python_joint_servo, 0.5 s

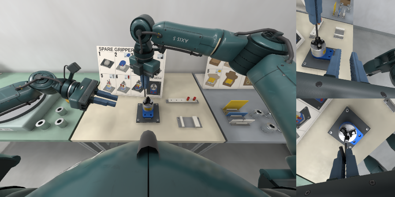R joints 97 11 -86 87 -83 96 -66, 446 14 1059, -1 0 -100, -61 -79 1, 4. L joints 52 75 -59 124 -42 50 -68, 350 131 1062, -2 -92 -39, -100 2 0, 20. Torso joints 419. Base. Head 0 48. Camera 108 0 1345, 67 0 -74, 0 -100 0
right.servo_j([1.692, 0.195, -1.493, 1.510, -1.452, 1.682, -1.158])
right.gripper.move(0.004)
left.servo_j([0.914, 1.314, -1.022, 2.163, -0.731, 0.870, -1.182])
left.gripper.move(0.020)
torso.move(0.419)
base.move(0.000, 0.000, 0.000)
head.move(0.002, 0.838)

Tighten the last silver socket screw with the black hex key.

right.servo_j([1.660, 0.189, -1.458, 1.528, -1.481, 1.705, -2.137])
right.gripper.move(0.000)
head.move(0.003, 0.838)
